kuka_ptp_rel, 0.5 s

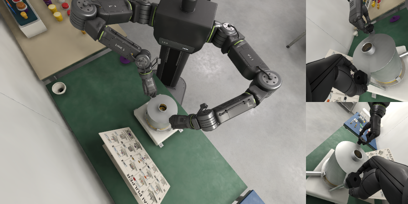R joints 120 40 -120 134 66 -47 66, 408 -50 1024, -2 -2 -100, 76 64 -2, 18, tips 9 17 104, 12 60 105, 6 36 55, -8 34 50, -18 33 45. L joints 102 44 -105 93 124 -56 -47, 525 113 1026, 0 1 -100, -9 100 1, 19, tips 15 -17 105, 12 -61 105, 6 -37 55, -8 -34 50, -18 -33 46. Torso joints 734. Base. Camera 775 12 1844, -36 -4 -93, -30 95 7

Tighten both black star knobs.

R: PTP_REL {A1 -0.55, A2 -2.08, A3 0.98, A4 0.78, A5 -1.74, A6 -5.72, A7 8.95}
R: GRIP(3.9)
R: SET_thumb({thumb_x 1.5, thumb_y -0.9, thumb_z 0.1})
R: SET_middle({middle_x 0.0, middle_y 1.0, middle_z -0.5})
R: SET_ring({ring_x 0.1, ring_y 0.9, ring_z -1.6})
L: PTP_REL {A1 -1.05, A2 -1.72, A3 1.01, A4 -3.37, A5 2.47, A6 -4.75, A7 -7.50}
L: GRIP(5.0)
L: SET_thumb({thumb_x -1.5, thumb_y 0.5, thumb_z -1.0})
L: SET_middle({middle_x 0.0, middle_y -1.0, middle_z -1.9})
L: SET_little({little_x -0.4, little_y -0.1, little_z -1.0})
SET_torso({t1 1.3})
